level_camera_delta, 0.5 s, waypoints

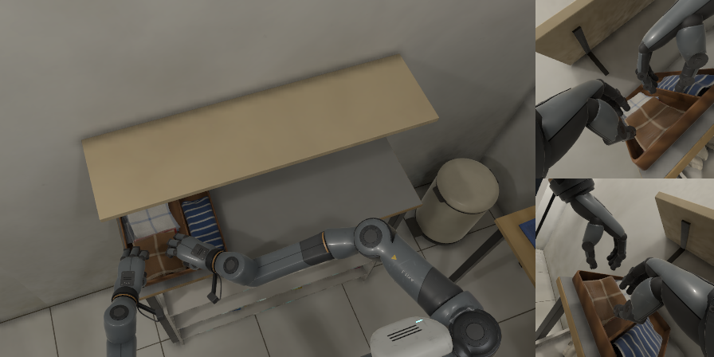R -206 1403 516, -39 89 22, -78 -45 43, 31, tips 17 23 123, 26 71 124, 6 71 125, -15 71 121. L -304 1401 490, 0 89 46, 4 46 -89, 31, tips 17 -23 124, 26 -70 125, 6 -71 125, -15 -71 121. Base. Camera 1501, 2 88 48, 100 -3 0

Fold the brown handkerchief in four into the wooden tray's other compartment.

R550480499500502501512t500494500i500505500m500505500r500505500 L495479476501500500510t500504500i500495500m500496500r500495500 B500500500
